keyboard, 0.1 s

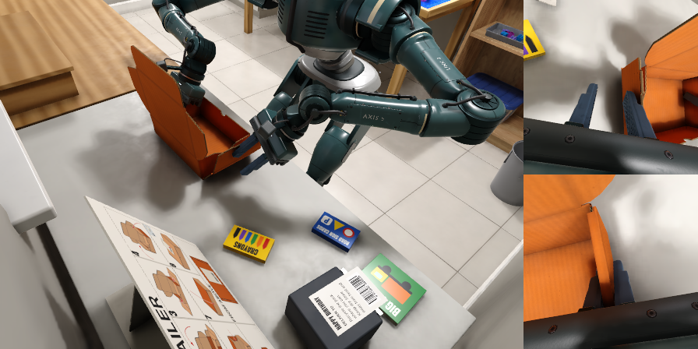R -222 630 815, -41 84 -36, -65 0 76, 9. L -16 552 572, -66 75 -2, -42 -35 84, 36. Base. Camera 653, 3 72 70, 100 -5 0

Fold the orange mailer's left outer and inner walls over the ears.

R> x2 L> a12 f1 w11 z14
